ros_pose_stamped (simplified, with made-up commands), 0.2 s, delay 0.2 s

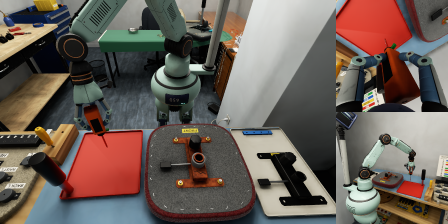R 466 -320 258, 26 9 -96, 87 41 27, 38, tips 0 -22 144, 21 14 145, -30 15 146. Base. Camera 866 -80 679, -73 2 -68, 2 100 1
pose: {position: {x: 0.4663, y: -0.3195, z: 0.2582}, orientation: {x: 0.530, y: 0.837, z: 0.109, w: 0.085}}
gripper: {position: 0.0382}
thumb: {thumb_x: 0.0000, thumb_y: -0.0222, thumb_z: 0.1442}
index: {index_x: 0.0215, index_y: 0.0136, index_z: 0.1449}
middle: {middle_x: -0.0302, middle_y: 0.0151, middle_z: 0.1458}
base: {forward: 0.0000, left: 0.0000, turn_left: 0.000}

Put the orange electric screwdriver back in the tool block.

pose: {position: {x: 0.4227, y: -0.4126, z: 0.2584}, orientation: {x: 0.599, y: 0.789, z: 0.100, w: 0.096}}
gripper: {position: 0.0236}
thumb: {thumb_x: 0.0000, thumb_y: -0.0009, thumb_z: 0.1333}
index: {index_x: -0.0076, index_y: -0.0036, index_z: 0.1269}
middle: {middle_x: 0.0022, middle_y: -0.0024, middle_z: 0.1288}
base: {forward: 0.0000, left: -0.0001, turn_left: 0.000}
